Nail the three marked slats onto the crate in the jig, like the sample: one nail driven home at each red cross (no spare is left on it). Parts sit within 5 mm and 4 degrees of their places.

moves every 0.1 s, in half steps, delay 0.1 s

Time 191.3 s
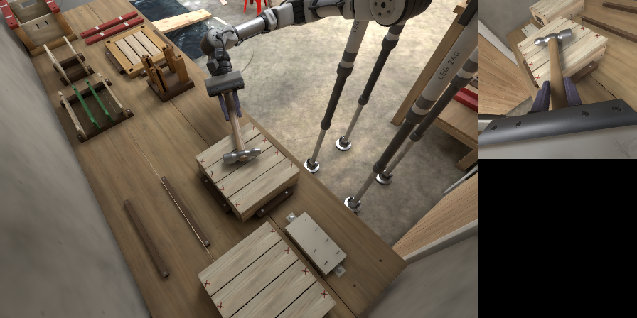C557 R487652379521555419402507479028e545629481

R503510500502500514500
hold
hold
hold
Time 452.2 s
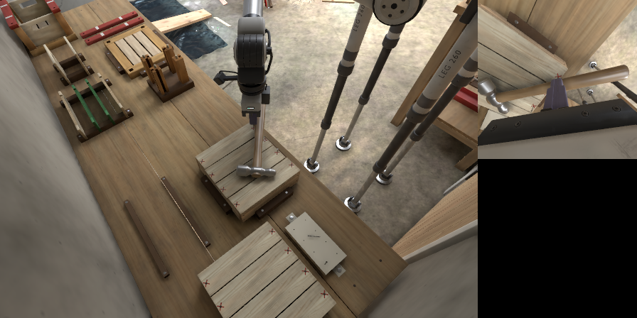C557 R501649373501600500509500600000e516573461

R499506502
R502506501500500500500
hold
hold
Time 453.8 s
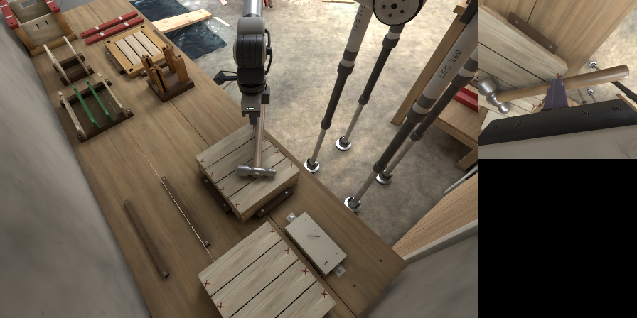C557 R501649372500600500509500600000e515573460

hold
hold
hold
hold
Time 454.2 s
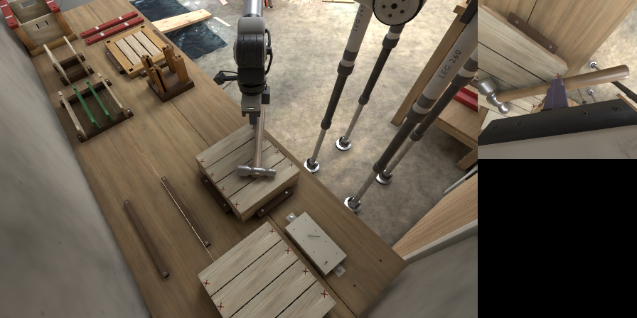C557 R501649372500600500509500600000e515573460

R502534504
hold
hold
hold
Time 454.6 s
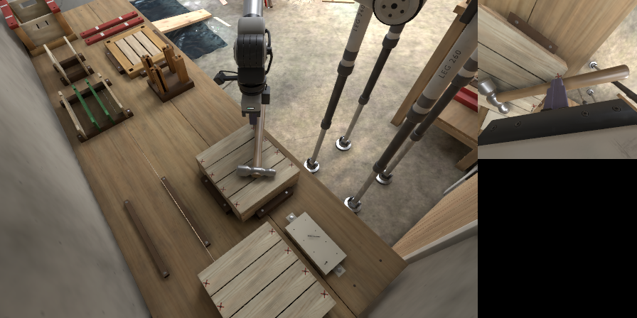C557 R501649372500600500509500600000e515573461

hold
hold
hold
hold
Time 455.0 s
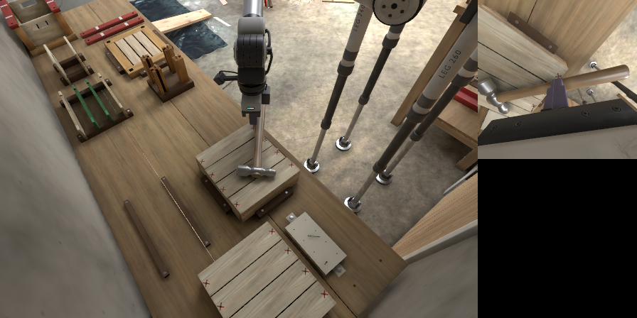C557 R501649372500600500509500600000e516573460

hold
hold
hold
hold
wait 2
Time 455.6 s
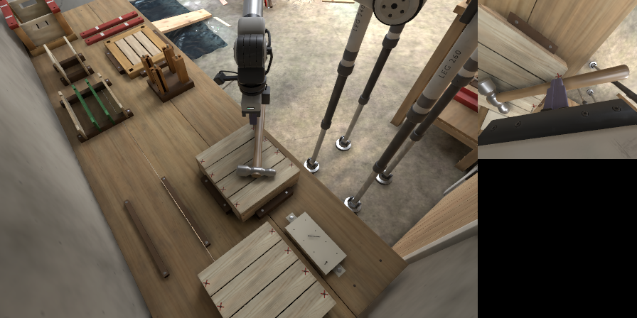C557 R501649372500600500510500600000e515573461

hold
hold
hold
hold
hold
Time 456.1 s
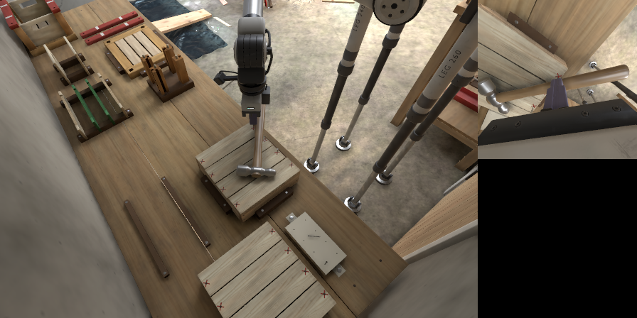C557 R501649372500600500510500600000e516573460

hold
hold
hold
hold
hold
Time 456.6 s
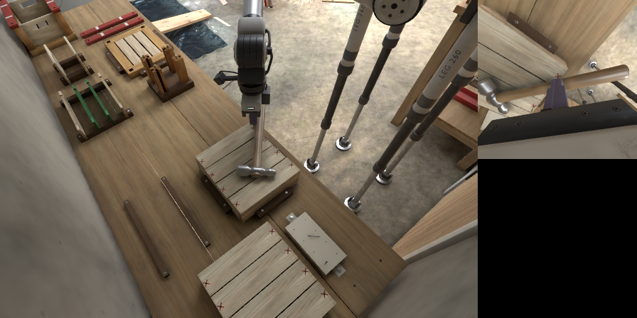C557 R501649372500600500510500600000e515573460

hold
hold
hold
hold
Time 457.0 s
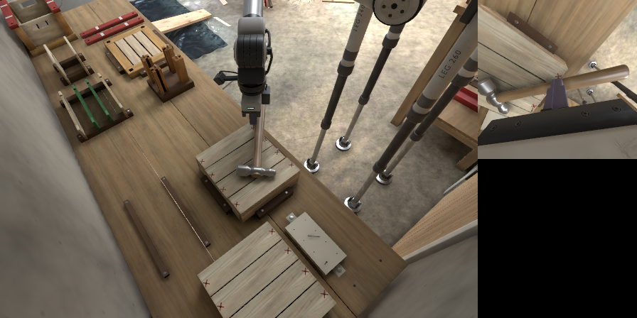C557 R501649372500600500510500600000e515573460

hold
hold
hold
hold
hold
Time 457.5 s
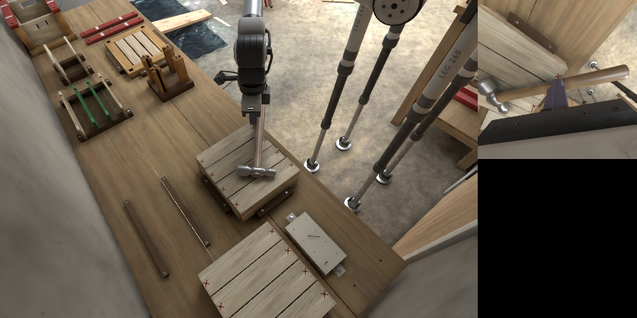C557 R501649372500600500510500600000e515573460

hold
hold
hold
hold
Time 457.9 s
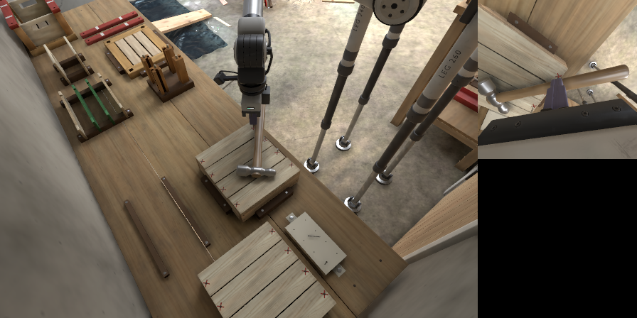C557 R501649372500600500509500600000e515573460

hold
hold
hold
hold
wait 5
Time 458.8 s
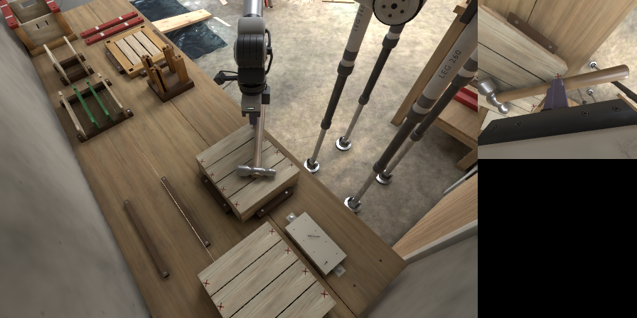C557 R501649372500600500510500600000e515573460

hold
hold
hold
hold
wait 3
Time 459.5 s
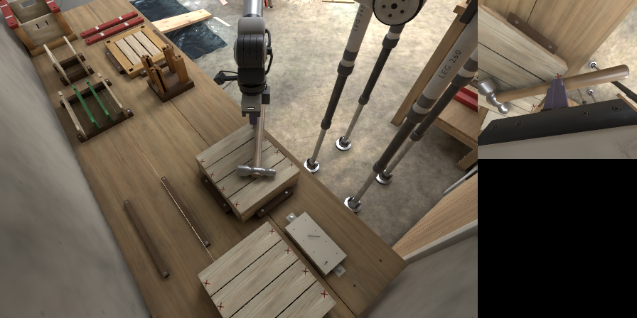C557 R501649372500600500510500600000e515573460

hold
hold
hold
hold
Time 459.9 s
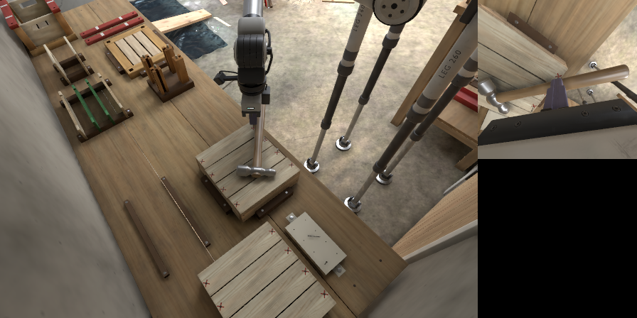C557 R501649372500600500510500600000e515573460

hold
hold
hold
hold
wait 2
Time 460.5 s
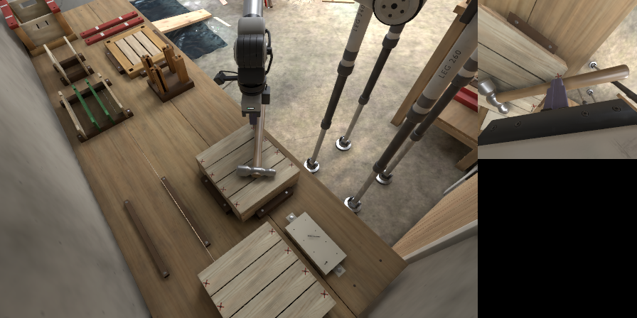C557 R501649372500600500510500600000e515573460

R502534504
R502536504
R502538504
hold
